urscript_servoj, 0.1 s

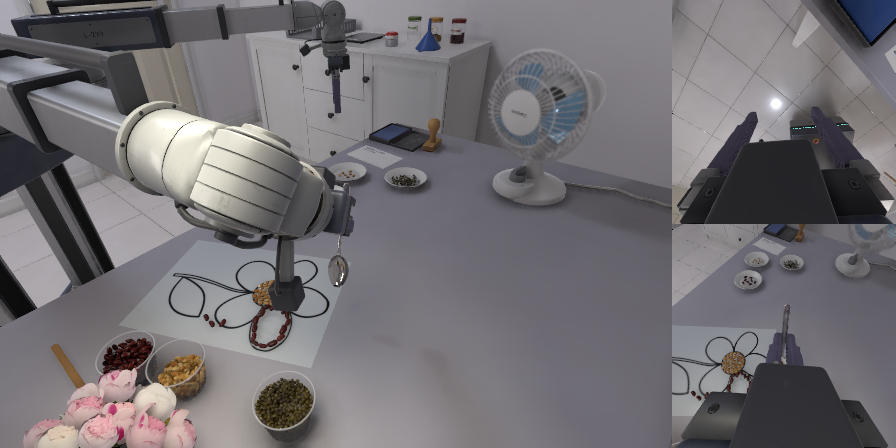R joints 41 180 173 47 -104 -102, 688 -495 146, 28 70 -66, 93 -37 0, 6. L joints 7 122 153 0 -90 -7, 720 250 64, 0 0 -100, 0 -100 0, 80. Torso joints 563. Camera 676 -898 425, 1 82 -57, 100 -5 -5
servoj([0.7101, 0.180, 0.173, 0.8281, -1.8174, -1.7885]) # right
rq_move(236) # right
servoj([0.1194, 0.122, 0.153, -0.0003, -1.5714, -0.1192]) # left
rq_move(0) # left
set_torso([0.563])

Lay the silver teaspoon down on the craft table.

servoj([0.7865, 0.186, 0.180, 0.8214, -1.8419, -1.8111]) # right
rq_move(255) # right
